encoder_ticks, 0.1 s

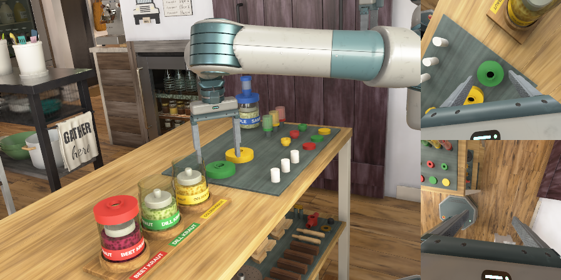R joints 117 86 -81 128 -65 116 -132, 348 -466 277, 0 0 -100, 0 -100 0, 128. L joints 104 40 -114 103 -83 73 14, 605 229 63, 0 1 -100, 71 70 1, 104. Torso joints 631. Base. Camera -35 1207 532, 53 -78 -34, -84 -53 -10
3375,3026,1123,3503,1307,3366,545,128,3234,2501,746,3220,1106,2882,2210,104,631,0,0,2048

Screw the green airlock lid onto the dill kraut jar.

3376,3027,1123,3504,1308,3366,545,128,3224,2498,744,3223,1095,2869,2242,104,631,0,0,2048
